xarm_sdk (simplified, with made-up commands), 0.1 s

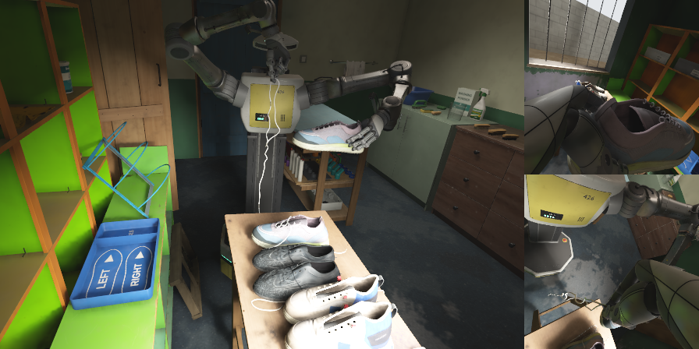R 430 -23 714, 43 -13 -89, -53 76 -37, 0, tips 18 47 134, 18 57 136, 7 49 68, -11 47 60. L 546 265 520, -5 -81 -58, -100 7 -3, 66, tips 11 -5 134, 26 -87 136, 7 -88 135, -11 -91 131. Base. Camera 1611 -123 869, -90 6 -43, 4 100 5
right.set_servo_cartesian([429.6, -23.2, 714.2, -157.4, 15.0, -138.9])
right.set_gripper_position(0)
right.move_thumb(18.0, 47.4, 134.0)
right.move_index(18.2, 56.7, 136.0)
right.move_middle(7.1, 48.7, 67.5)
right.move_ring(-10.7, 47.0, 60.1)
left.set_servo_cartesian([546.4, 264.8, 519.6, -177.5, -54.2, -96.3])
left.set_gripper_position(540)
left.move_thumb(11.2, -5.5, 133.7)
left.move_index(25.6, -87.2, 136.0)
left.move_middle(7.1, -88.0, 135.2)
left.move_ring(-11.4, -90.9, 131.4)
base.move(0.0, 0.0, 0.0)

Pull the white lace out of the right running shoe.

right.set_servo_cartesian([418.1, 14.8, 749.5, -156.0, 15.0, -133.1])
right.move_thumb(23.4, 87.8, 109.5)
right.move_index(27.4, 12.5, 107.4)
right.move_middle(7.1, 48.3, 67.8)
right.move_ring(-10.7, 46.4, 60.4)
left.set_servo_cartesian([521.7, 312.1, 535.7, -178.2, -54.0, -98.3])
left.set_gripper_position(419)
left.move_thumb(14.2, -57.5, 120.7)
left.move_index(22.9, -57.0, 129.0)
left.move_middle(6.3, -69.5, 131.3)
left.move_ring(-11.0, -84.5, 131.1)
base.move(0.0, -0.1, 0.0)
